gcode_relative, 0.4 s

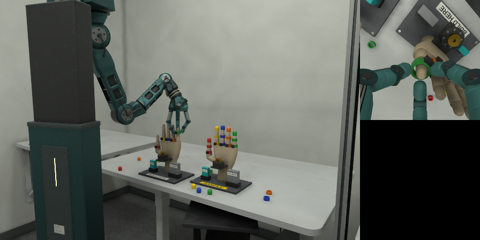R 348 -263 222, 0 0 -100, 12 99 0, 23, tips 0 -21 152, 20 12 153, -13 7 150. Base. Camera -947 -744 459, 93 34 -14, 34 -94 0

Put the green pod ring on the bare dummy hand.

G91 G1 X0.0 Y-0.1 Z-6.6 A0.0 B0.0 C0.0 S9.3
M100 (thumb) 0.0 0.5 -0.5
M100 (index) -2.3 -1.4 -0.9
M100 (middle) 1.7 -1.3 -0.8
